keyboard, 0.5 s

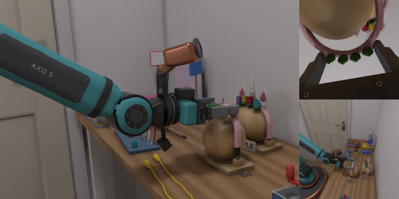R 149 213 812, 91 9 39, -40 0 92, 84. Base. Camera 352, -1 23 97, 100 6 0

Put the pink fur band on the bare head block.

> a1 f8 s1 x10
